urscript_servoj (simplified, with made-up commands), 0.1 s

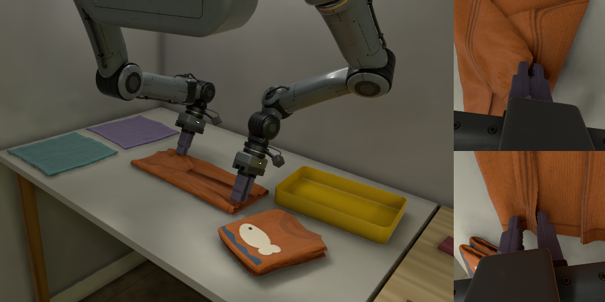R joints 42 26 -94 86 -68 -16 70, 215 -94 29, -42 11 -90, 87 -24 -43, 21. L joints 11 -2 -9 67 -11 -105 95, 390 183 37, -42 11 -90, 87 -24 -43, 5. Torso joints 608. Base. Camera -744 -439 612, 85 34 -40, 40 -91 6
right: servoj([0.7323, 0.4576, -1.6362, 1.5072, -1.1951, -0.2819, 1.2278])
right: rq_move(199)
left: servoj([0.1976, -0.0350, -0.1545, 1.1775, -0.1909, -1.8296, 1.6610])
left: rq_move(241)
set_torso([0.608])
set_base([0.000, 0.000, 0.0000])

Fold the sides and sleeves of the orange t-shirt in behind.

right: servoj([0.7354, 0.4814, -1.6451, 1.5767, -1.1723, -0.3705, 1.2617])
right: rq_move(156)
left: servoj([0.1556, -0.0269, -0.1585, 1.2593, -0.1924, -1.7902, 1.6636])
left: rq_move(159)
set_base([0.000, 0.000, -0.0001])
